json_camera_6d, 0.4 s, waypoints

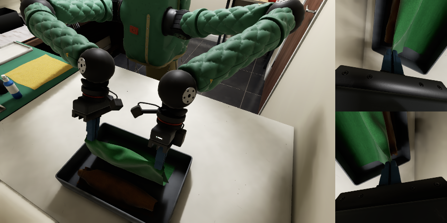R -224 72 551, -21 91 36, -34 28 -90, 2. L -22 139 496, -21 91 36, 34 -28 90, 2. Base. Camera 1404, 4 -69 -72
{"right": {"position": [-0.224, 0.072, 0.551], "rotation": [0.916, 0.311, -0.252, -0.342, 0.282, -0.897], "gripper": 0.002}, "left": {"position": [-0.022, 0.139, 0.496], "rotation": [-0.919, -0.309, 0.246, 0.336, -0.281, 0.899], "gripper": 0.002}, "base": [0.000, 0.000, 0.000]}

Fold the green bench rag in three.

{"right": {"position": [-0.236, 0.118, 0.564], "rotation": [0.916, 0.314, -0.249, -0.336, 0.265, -0.904], "gripper": 0.000}, "left": {"position": [-0.034, 0.186, 0.509], "rotation": [-0.919, -0.309, 0.247, 0.332, -0.264, 0.905], "gripper": 0.004}, "base": [0.000, 0.000, 0.000]}
